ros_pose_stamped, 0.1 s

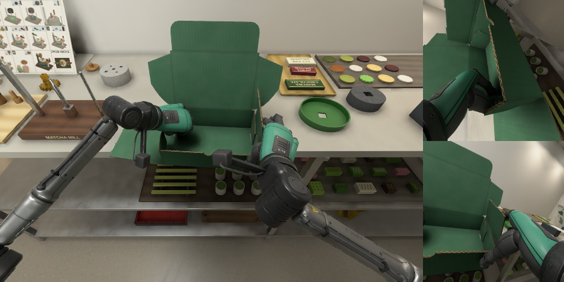R 462 -112 935, 60 11 -79, 74 -44 51, 96, tips 14 -10 124, 23 102 125, 6 102 125, -10 40 67, -21 39 60. L 558 93 870, 51 10 -85, -24 97 -3, 0, tips 7 -33 124, 20 -44 123, 7 -45 121, -10 -44 55, -22 -41 51. Base. Head 0 41. Camera 130 0 1304, 67 0 -74, 0 -100 0
right_pose: {position: {x: 0.4615, y: -0.1125, z: 0.9351}, orientation: {x: 0.795, y: 0.513, z: 0.298, w: 0.126}}
right_gripper: {position: 0.0960}
right_thumb: {thumb_x: 0.0138, thumb_y: -0.0099, thumb_z: 0.1237}
right_index: {index_x: 0.0228, index_y: 0.1019, index_z: 0.1254}
right_middle: {middle_x: 0.0059, middle_y: 0.1019, middle_z: 0.1252}
right_ring: {ring_x: -0.0098, ring_y: 0.0401, ring_z: 0.0666}
right_little: {little_x: -0.0209, little_y: 0.0391, little_z: 0.0596}
left_pose: {position: {x: 0.5576, y: 0.0935, z: 0.8700}, orientation: {x: -0.118, y: 0.956, z: 0.019, w: 0.269}}
left_gripper: {position: 0.0000}
left_thumb: {thumb_x: 0.0072, thumb_y: -0.0326, thumb_z: 0.1242}
left_index: {index_x: 0.0200, index_y: -0.0443, index_z: 0.1233}
left_middle: {middle_x: 0.0067, middle_y: -0.0448, middle_z: 0.1212}
left_ring: {ring_x: -0.0100, ring_y: -0.0441, ring_z: 0.0552}
left_little: {little_x: -0.0218, little_y: -0.0415, little_z: 0.0512}
base: {forward: 0.0000, left: 0.0000, turn_left: 0.000}
head: {pan: -0.001, tilt: 0.722}

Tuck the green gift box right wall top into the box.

right_pose: {position: {x: 0.4636, y: -0.1122, z: 0.9334}, orientation: {x: 0.795, y: 0.514, z: 0.296, w: 0.126}}
right_gripper: {position: 0.0935}
right_thumb: {thumb_x: 0.0158, thumb_y: -0.0069, thumb_z: 0.1246}
right_index: {index_x: 0.0238, index_y: 0.1012, index_z: 0.1255}
right_ring: {ring_x: -0.0099, ring_y: 0.0402, ring_z: 0.0659}
right_little: {little_x: -0.0214, little_y: 0.0391, little_z: 0.0599}
left_pose: {position: {x: 0.5573, y: 0.0922, z: 0.8565}, orientation: {x: -0.116, y: 0.959, z: 0.014, w: 0.257}}
left_thumb: {thumb_x: 0.0185, thumb_y: -0.0671, thumb_z: 0.1097}
left_index: {index_x: 0.0194, index_y: -0.0341, index_z: 0.1183}
left_middle: {middle_x: 0.0050, middle_y: -0.0373, middle_z: 0.1175}
left_ring: {ring_x: -0.0101, ring_y: -0.0437, ring_z: 0.0554}
left_little: {little_x: -0.0211, little_y: -0.0406, little_z: 0.0521}
